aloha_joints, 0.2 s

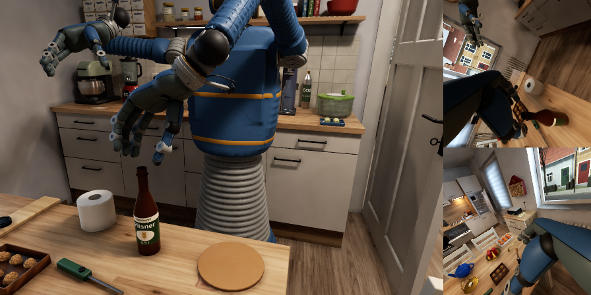R joints 139 83 64 141 -124 -81 134, 602 -419 1266, 64 38 -67, 51 -86 0, 154, tips 26 -17 196, 37 167 199, 7 168 200, -22 168 194. L joints 124 -10 6 69 59 -50 -145, 816 -39 1049, 44 -16 -88, 33 95 0, 72, tips 26 -26 198, 37 -124 199, 7 -124 199, -22 -125 194. Torso joints 306. Camera 1414 344 1293, -91 -27 -32, -28 96 0
[2.169, -0.176, 0.110, 1.198, 1.023, -0.870, -2.523, 0.47, 0.026, -0.026, 0.198, 0.037, -0.124, 0.199, 0.007, -0.124, 0.199, -0.022, -0.125, 0.194, 2.419, 1.455, 1.121, 2.456, -2.168, -1.420, 2.334, 1.00, 0.026, -0.017, 0.196, 0.037, 0.167, 0.199, 0.007, 0.168, 0.200, -0.022, 0.168, 0.194, 0.306]

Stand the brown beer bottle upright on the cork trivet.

[2.133, -0.179, 0.108, 1.163, 1.017, -0.867, -2.519, 0.37, 0.026, -0.035, 0.198, 0.037, -0.115, 0.199, 0.007, -0.115, 0.199, -0.022, -0.115, 0.194, 2.418, 1.454, 1.121, 2.455, -2.168, -1.419, 2.334, 1.00, 0.026, -0.017, 0.196, 0.037, 0.167, 0.199, 0.007, 0.168, 0.200, -0.022, 0.168, 0.194, 0.306]
